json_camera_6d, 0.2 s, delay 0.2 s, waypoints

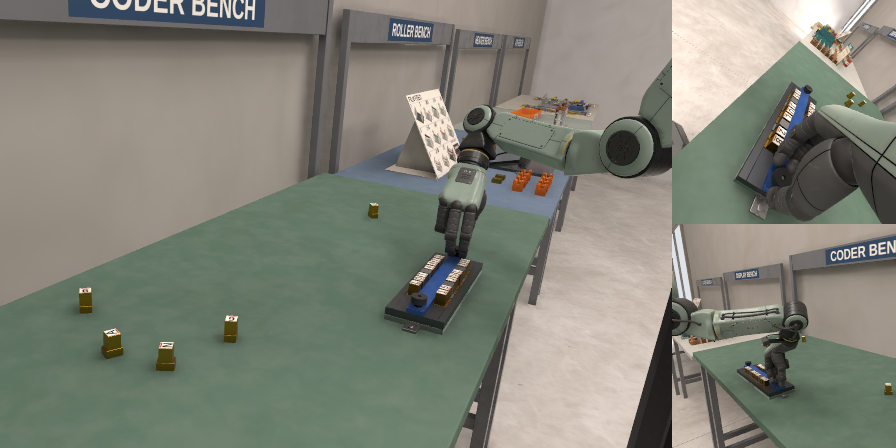R 253 45 1270, -10 95 31, -43 24 -87, 27, tips 19 33 149, 31 80 150, 8 79 150, -13 48 80. Base. Camera 1323, 9 -95 -31
{"arm": {"position": [0.253, 0.045, 1.270], "rotation": [0.897, 0.218, -0.386, -0.432, 0.239, -0.870], "gripper": 0.027, "thumb": [0.019, 0.033, 0.149], "index": [0.031, 0.080, 0.150], "middle": [0.008, 0.079, 0.150], "ring": [-0.013, 0.048, 0.080]}, "base": [0.000, 0.000, 0.000]}

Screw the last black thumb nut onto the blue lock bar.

{"arm": {"position": [0.252, 0.046, 1.270], "rotation": [0.897, 0.214, -0.387, -0.433, 0.240, -0.869], "gripper": 0.019, "thumb": [0.019, 0.037, 0.149], "index": [0.031, 0.075, 0.150], "middle": [0.008, 0.075, 0.150], "ring": [-0.013, 0.049, 0.080]}, "base": [0.000, 0.000, 0.001]}
